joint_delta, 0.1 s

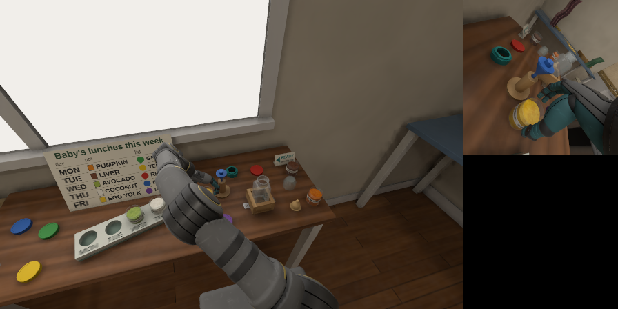R joints -47 58 -37 67 2 86 126, 501 124 68, 0 0 -100, -30 -95 0, 59, tips 13 3 104, 20 75 105, 6 76 105. Torso joints 501. Base. Camera 20 140 698, 71 -17 -69, -24 -97 0

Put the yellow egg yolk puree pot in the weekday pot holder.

R505519507497506486505497t500501500i500498500m500498500 B500500500
